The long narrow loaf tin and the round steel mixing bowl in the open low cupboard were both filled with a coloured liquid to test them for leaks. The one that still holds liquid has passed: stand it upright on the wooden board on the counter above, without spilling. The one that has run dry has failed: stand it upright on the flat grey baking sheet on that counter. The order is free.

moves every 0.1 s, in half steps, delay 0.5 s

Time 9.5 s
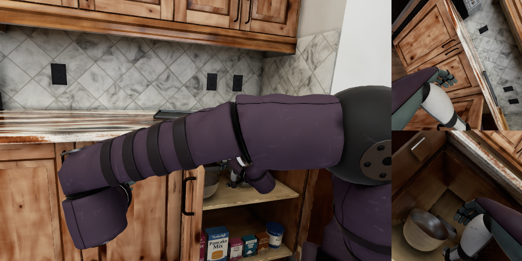C512 R534608498472569566464428560065t515502640i521582640m504582640r488583636l473585621e621524467 L472554384552499585579463451114t515524637i521391641m504391641r487390636l472389618e544510304

hold
hold
hold
R497506504t500505500i500495500m500495500r500495500l500496500
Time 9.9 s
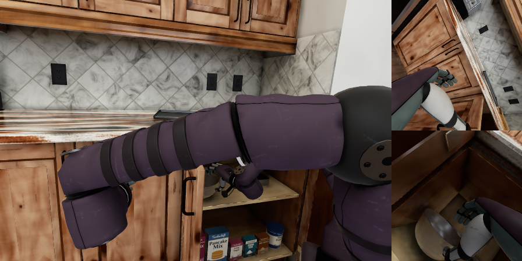C512 R525617505469568567455428552065t515502640i521582640m504582640r488583636l473585621e617534476 L472554384552499585579463451114t515524637i521391641m504391641r487390636l472389618e544509304

R491518511
R486534518i500495500m500495500r500495500l500496500
R483544522502500502500t500502500i500495500m500495500r500495500l500495500
R486552518i500495500m500495500r500495500
R490554513t500502500i500495500m500495500r500495500l500495500
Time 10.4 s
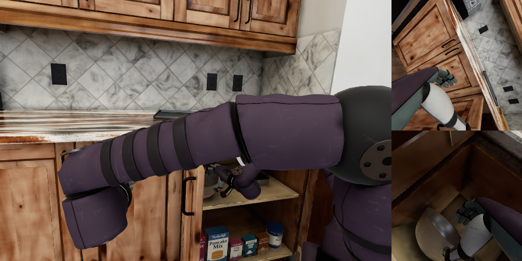C512 R524617506468568566454428552064t515502640i521582640m504582640r488583636l473585621e617535476 L472554384552499585579463451114t515524637i521391641m504391641r487390636l472389618e544509304

R495546507t500503500i500495500m500495500r500495500l500495500e485548524
R498536502t500503500i500495500m500495500r500495500l500495500
R502522500t500503500i500495500m500495500r500495500l500495500
Rt500504500i500495500m500495500r500495500l500495500
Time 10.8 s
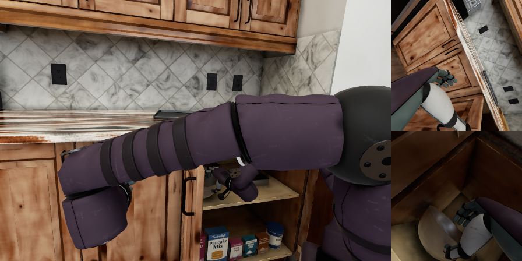C512 R522623510468567567455427552051t515508640i521574640m504574640r488575636l473578621e614541481 L472554384552499585579463451114t515524637i521391641m504391641r487390636l472389618e544510304

Rt500504500i500495500m500495500r500495500l500495500
Rt499505500i500495500m500495500r500495500l500495500
Rt499505500i500495500m500495500r500495500l500495500
Rt500505500i500495500m500495500r500495500l500495500
